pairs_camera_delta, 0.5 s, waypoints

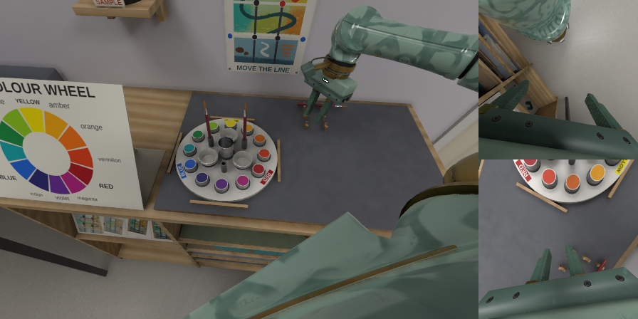R 205 -123 599, -15 65 74, -58 -66 47, 29. L -314 478 547, -3 49 87, -77 54 -33, 110. Base. Head -30 55. Camera 1347, 0 -57 -82

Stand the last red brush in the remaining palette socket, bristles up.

R: position x=+35 y=-71 z=+57 rotation rx=-8.6 ry=-2.5 rz=+35.6 | L: position x=+0 y=+0 z=+0 rotation rx=+0.1 ry=-0.1 rz=+0.1 | base forward=+0 left=+0 turn_left=+0.0 | head pan=+0.1 tilt=+0.0
